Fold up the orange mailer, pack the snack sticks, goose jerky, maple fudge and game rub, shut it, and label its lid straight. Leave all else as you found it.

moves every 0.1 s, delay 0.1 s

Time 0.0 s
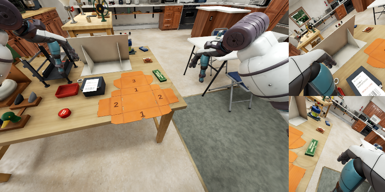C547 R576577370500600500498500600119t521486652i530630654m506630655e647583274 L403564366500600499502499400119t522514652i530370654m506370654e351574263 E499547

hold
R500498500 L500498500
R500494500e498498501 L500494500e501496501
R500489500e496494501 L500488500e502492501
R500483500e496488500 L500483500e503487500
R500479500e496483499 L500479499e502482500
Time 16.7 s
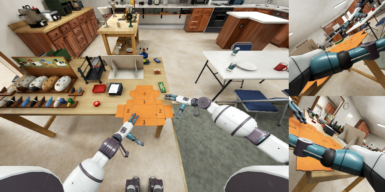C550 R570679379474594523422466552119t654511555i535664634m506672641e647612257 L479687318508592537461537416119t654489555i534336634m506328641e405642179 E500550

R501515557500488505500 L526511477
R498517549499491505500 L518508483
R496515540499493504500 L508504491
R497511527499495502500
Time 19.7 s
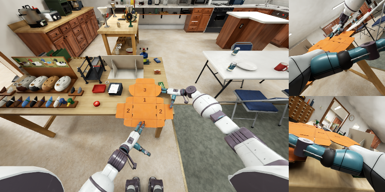C550 R552686403462591517417458538119t654511555i535664634m506672641e622623281 L487697309508592538460538416119t654489556i534336634m504326640e413642171 E500550

L503478507500501500500m501502501
L505484519
L507492533499501499500m501502502
L510496546499501498500
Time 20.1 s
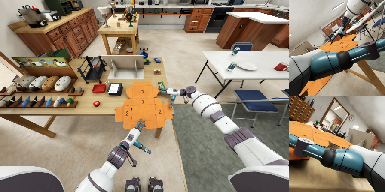C550 R552686403462591517417458537119t654511555i535664634m506672641e621623281 L488690313509592537460538417119t654489555i534336634m505327640e411643176 E500550

L510498550499501497500
L510498546
L508498538499501498500
L506502527
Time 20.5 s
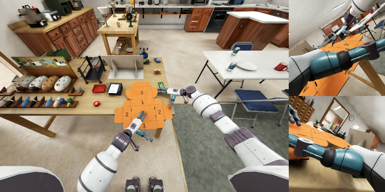C550 R552686403462591517417458538119t654511555i535664634m506672641e621623281 L493689333512593536460537416119t654489555i534336634m506328641e413651199 E500550

L503507517
L501512506500500499500
L500514500
L499516497m499501501
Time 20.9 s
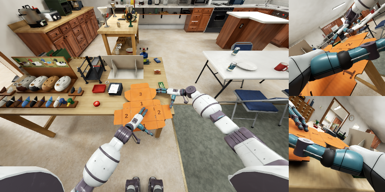C550 R552686403462591517417458538119t654511555i534663634m506672641e621623281 L494692339513592536460538417119t654489555i534336634m506326640e413652203 E500550

Ri501501499 L498517496m499504504
Ri501502498 L497517495i501502501m499508506
Ri501504496 L498515495i501506505m500514510
Ri500505495 L498513496i502511509m500518513
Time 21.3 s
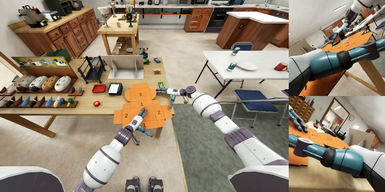C550 R552686403462591517417458537119t654511555i535662635m506672641e621623281 L494696339515591538460541418119t654489555i534331629m506321635e414652201 E500550

Ri499506495 Li502513511m500518513
Ri498504497 Li503515512m501518513
Ri498499501 Li503516513m501518513
Ri499497503 Li503517513m501518513
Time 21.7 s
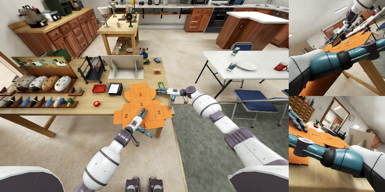C550 R552687403462591517417458538119t654511555i534666632m506672641e621623281 L494696338516590540461543418119t654489555i535332631m506322637e414652200 E500550

R505498502i500495505 L499509498i502516512m501518512
R512499502i502495504 L500507499i502512509m500518512
R521498503i504498502 L500506501494501504500i501510507m499519512
R526498504i502503498 L501507504494503504500i500509507m498519512
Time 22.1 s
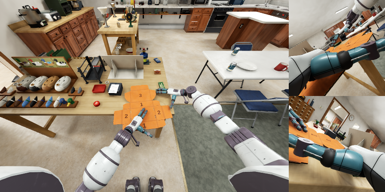C550 R555687403462591517417458538119t654511555i534658639m506672641e622622281 L494695339516590540461543418119t654489555i536336633m507325639e414652201 E500550

R527498504500500501500i500507494 L501508509494504504500i499510507
R526499504 L501509514494506503500m499518510
R523500504i499502498 L502511517493506503500i500505504m500515509
R519500505500499500500 L502511519493507504500i500501501m502511507
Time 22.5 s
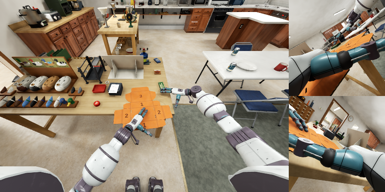C550 R566686405461590518418457537119t654511555i535663634m506672641e624621282 L495694343518590541456544422119t654489555i534340637m504332643e408651210 E500550

R512501503 L502512517492506504500i501497498m503507504
L502511514492505504500i501496496m505504503
L502510508i501495496m505503503
L501508504m505505505
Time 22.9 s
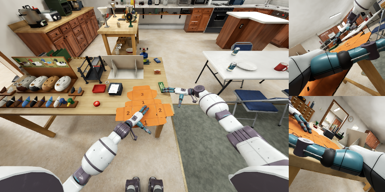C550 R570686405460590517417457537119t654511555i535664634m506672641e624620282 L496695348520590538450543425119t654489555i535335632m506326639e403650219 E500550

L500507501494501503500i499501500m504508507
Lm501514510
Li498505504m498517512
R500501499 Li498508507m496517511
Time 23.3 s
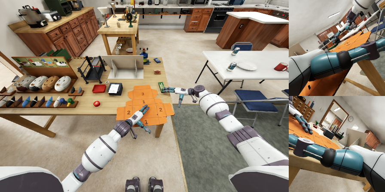C550 R570685405461590517417457537119t654511555i535664634m506672641e624620282 L495695349520591537450542424119t654489555i535334631m508324639e402650220 E500550

R499500488500499499500e512497489 Lm495517511
R498498474499498497500 Li500507506m495516510
R497496459498497495500 Li501507506m495515509
R496494449497497494500 Li503507506
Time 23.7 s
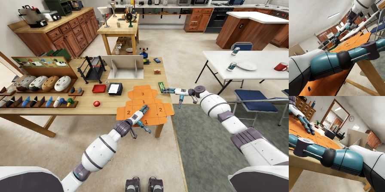C550 R570685398463592516416460536119t654511555i535664634m506672641e631619275 L496694349520591537449542425119t654489555i533337634m505327640e401649221 E500550

R495493443497496494500 Li505506505m497514508
R494493441497495494500e536481462 Li507503503m498513508
R495494444497495495500e533479467 Li509497497m499513507
R496496450497496495500e527480472 Li509494494m500513508
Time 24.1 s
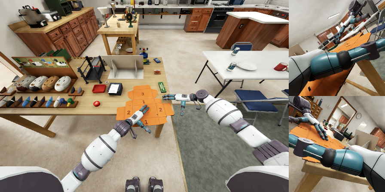C550 R568683378471595512411468533119t654511555i535664634m506672641e642614263 L496694349520591537449542425119t654489555i534337635m505328640e401649221 E500550

R497506463498497497500e515490480 Li506494494m500514509
R498515479499498498500 Li500493493m501516510
R499520491 Li494493493m502516511
R499517498 Li494499500m502516511
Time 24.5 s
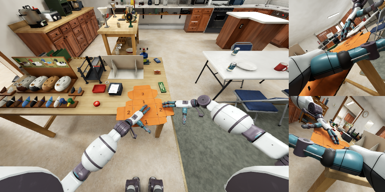C550 R568685361476597509408474530119t654511555i535664634m506672641e649610254 L496695349520591537449542425119t654489555i540331629m505326639e401649221 E500550

R500513501 Li496503503
R500510501 Li498506506
R500508496499502500500 Li499505504m501517511
R498506492498504499500m499495503 Lm500518511
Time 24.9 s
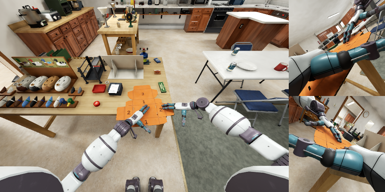C550 R567689361474596510409472530119t654511555i535664634m506675639e648612253 L496695349520591537449542425119t654489555i535334632m506326639e401650221 E500550

R498505489498506498500m500492505 Li500497497m500518511
R497504489499505498500i501500501m501489507 Li501493494m500518511
R498504488499505498500m503485510
R498503488499504498500i502498502m505482512 L500508499i501493494
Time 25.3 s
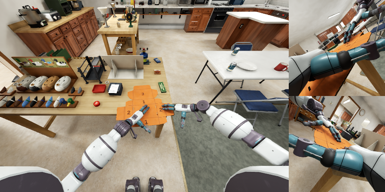C550 R566689358474596511412472537119t654511555i535665633m503675638e651610248 L496694349520591537449542425119t654489555i535333631m506327640e401650221 E500550

R499498491i501500500m508484511 L501503501i500501500m500518511
R500492496i501505495m509484510 L502496501i499505505
R501483504499500497500i499503497m509486509 L501486496i499506506
R503478512500501498500i499502498m505493504 L499480486496498502500m501514508
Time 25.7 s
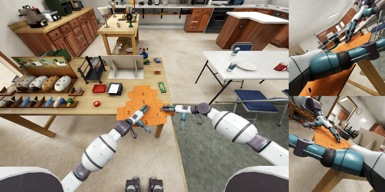C550 R566686355475596512413472541119t654511555i536664634m511665646e653607246 L496692349519591536449541424119t654489555i535333631m505332644e401650221 E500550

R506479527502504500500m497506497e501493514 L493482469498496502500m501505503
R509486540504506502500m493512493 L489490454499493502500m501490494
R511493551505507502500m493510494 L485498446500491503500m500486492
R511499555505506503500m496505496 L485501446500491503500
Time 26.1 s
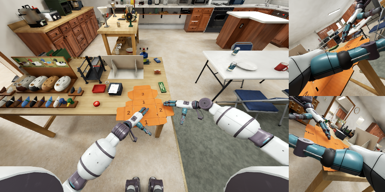C550 R569679367475595517416470545119t654511555i535663635m509669644e651608251 L493686335515592535453538420119t654489555i535336634m507336646e404649202 E500550

R508506558504502504500 L488505448501492503500m499495497
R504512557502498505500 L491509451501494502500
R499516552501495505500 L495513458500496501500m500499499
R498516546500493505500e459514548 L498513468500498501500
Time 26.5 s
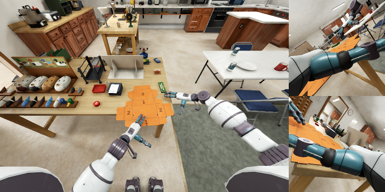C550 R571681390469593521418462544119t654511555i535663635m506672641e636618267 L488688315509592538460538416119t654489555i535336634m506328641e411643176 E500550

R497515537499493504500e464507545 L500509482
R498512529499495503500e470502538
R499509515500497501500
hold
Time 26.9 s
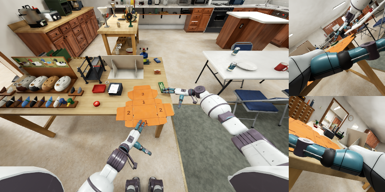C550 R569686404461591517417458537119t654511555i535663635m506672641e624620282 L488691309508592538461538416119t654489555i535336634m506328641e413642170 E500550

R500502499
hold
hold
hold
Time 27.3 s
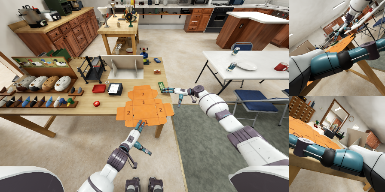C550 R569686405461591517417458536119t654511555i535663635m506672641e624620282 L488691309508592538461538416119t654489555i535336634m506328641e413642171 E500550

R500501500
Le492499505
Le485499509
Le481498512
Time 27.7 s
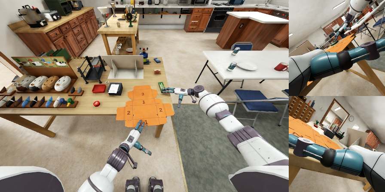C550 R569686405462591518417458536119t654511555i535663635m506672641e624620282 L488691309508592538461538416119t654489555i535336634m506328641e410642173 E500550

L503503498500498500500e494500504
L508503497500495500500
L512507493500493500500
L512510493500493500500
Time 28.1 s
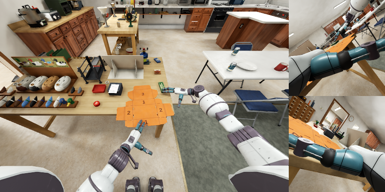C550 R570686404462591517417458536119t654511555i535663635m506672641e625620281 L490692308506592538465537414119t654489555i535336634m506328641e415642170 E500550

L509513496500495500500
L504517500m500501501
L501518502m500502502
L499516502m500503502
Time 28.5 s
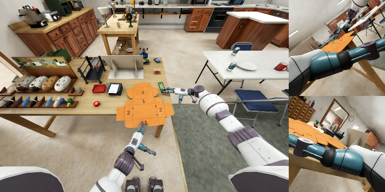C550 R569686405461591517417458536119t654511555i535663635m506672641e624620282 L492697307504592538470538412119t654489555i535336634m506327640e424643167 E500550

L500510501m501504502
hold
Lm501501500
Lm500497498
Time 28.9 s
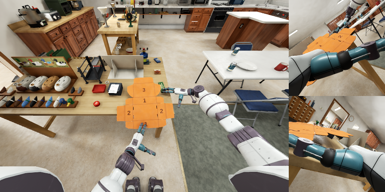C550 R569686405462591517417458536119t654511555i535663635m506672641e624620282 L493701307504592538470538413119t654489555i535336634m506331642e425643167 E500550

Lm500495497
R498500500 Lm499493496
R490500501500499500500 Lm499495497
R480501503500498500500 Lm499498499
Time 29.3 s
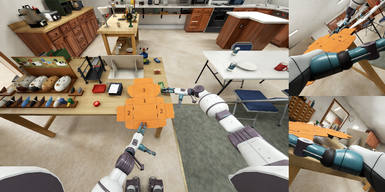C550 R569686404462591517417458536119t654511555i535663635m506672641e624620282 L493701307504592538470538413119t654489555i535336634m506324638e425643167 E500550

R473501504500497500500 Lm499504502
R473500505500497500500 Lm499508505
R477500504 L500497502m500509506
R483500502499498500500 L500492504m501510506
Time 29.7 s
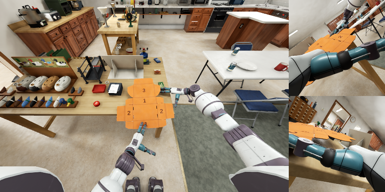C550 R559686406461591516416458533119t654511555i535663635m506672641e619622285 L493701307504592538470538413119t654489555i535336634m505328641e425643167 E500550

R491501501 L500488505m502507504
R496500501 L500487505m502501501
L501482505m501493496
L502478506m500489493
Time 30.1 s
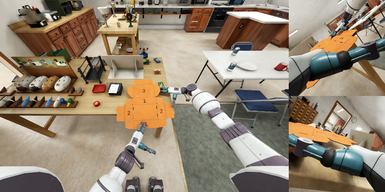C550 R555686406461591515415458532119t654511555i535663634m506672641e617622287 L493696309504592538470538412119t654489555i535336634m507334645e423644169 E500550

Ri500502498 L504480517499501499500m499489492
L505487530499502498500m499497498
L506493544499504497500m499502502
L507497550498504496500m499504503
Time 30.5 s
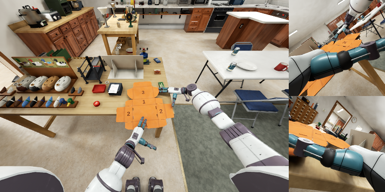C550 R555686407461591515415458532119t654511555i534662635m506672641e617622287 L494689318506592538469538413119t654489555i535336634m507324638e419649182 E500550

Ri501504496 L506497548498504496500e483513561
L505498540499503496500e486508551
L503503527e490504534
L502508516500502498500e496502519
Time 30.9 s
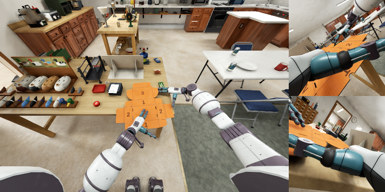C550 R555686406461591515415458532119t654511555i535662636m506672641e618622286 L497688335512593535466537414119t654489555i535336634m506327640e414653202 E500550

L501513505e500501506
Ri500506494 L500514501e502500499
Ri500507494 L499517496m500502502e502500495
L499516496i500500499m501506505e502499495
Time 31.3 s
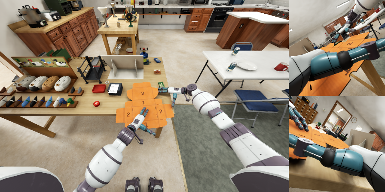C550 R555686406461591515415458532119t654511555i535662635m506672641e618622287 L497693338514592536466539414119t654489555i534336634m505324638e415653203 E500550

Ri500507494 L498517494i501496497m502511508e501499495
Ri501506494 L498515495i502494494m503516511e500499497
R500500500i501506494 L498514495i502494493m503518512e499500500
Ri502506494 Li502494494m503518513e498501503
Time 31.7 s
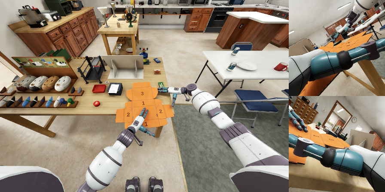C550 R555687407461591515415458532119t654511555i534668631m506672641e617622287 L497696338515591538466541415119t654489555i535330628m506320634e415653201 E500550

Ri503506494 L500509497495500502500i502496496m503518513
Ri503505495
Ri503502497
hold
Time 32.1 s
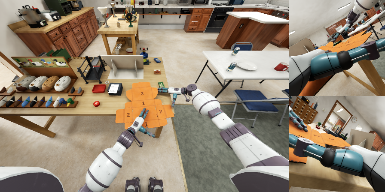C550 R556686406461591515415458533119t654511555i537671627m506672641e618622287 L497696337515591539467542415119t654489555i537326624m506319634e416653200 E500550

hold
Ri502504496
hold
L499509499
